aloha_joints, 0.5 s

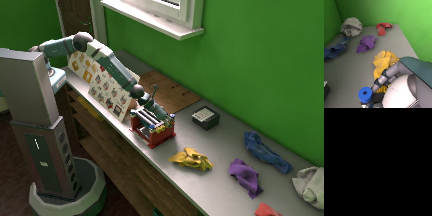R joints 99 60 75 -4 66, -21 -765 990, 47 -52 -71, -82 -55 -14, 28, tips 13 26 124, 21 56 122, 0 81 127. Torso joints 747. Base. Camera -1137 -915 1890, 79 14 -59, 19 -98 2
[1.724, 1.052, 1.301, -0.073, 1.143, 0.29, 0.013, 0.026, 0.124, 0.021, 0.056, 0.122, 0.000, 0.081, 0.127, 0.747, 0.000, 0.000, 0.000]

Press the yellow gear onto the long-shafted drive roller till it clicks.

[1.723, 0.992, 1.334, -0.041, 1.145, 0.71, 0.015, 0.011, 0.124, 0.020, 0.091, 0.124, 0.005, 0.092, 0.125, 0.747, 0.000, 0.000, -0.001]
